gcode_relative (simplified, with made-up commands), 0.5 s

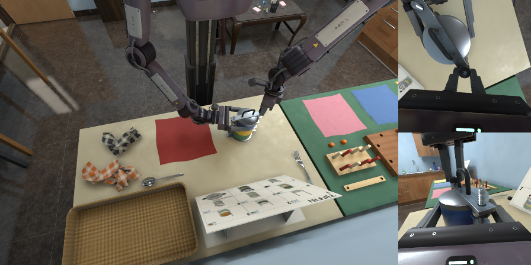R 331 104 120, 33 95 0, 95 -33 0, 96. L 334 180 173, 0 0 -100, -80 60 0, 23. Base. Camera 762 -223 844, -49 13 -86, 24 97 1

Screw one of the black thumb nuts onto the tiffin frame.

T1 G91 G1 X0.0 Y0.0 Z0.0 A0.0 B0.0 C0.0 S90.6
T2 G91 G1 X1.3 Y-1.9 Z-0.1 A-0.1 B-0.1 C-34.4 S0.0
